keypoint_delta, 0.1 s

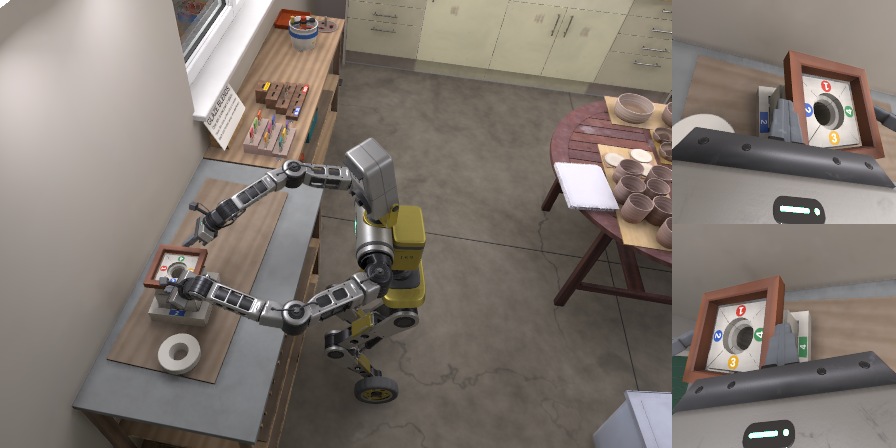R -462 1390 1091, -73 64 -23, -12 20 97, 0. L -480 1391 902, -67 64 37, 32 -21 93, 0. Base. Camera 1613, 3 75 66, 100 -4 0

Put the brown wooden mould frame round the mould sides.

R500509498501500498501500498 L501509502500500501500500501
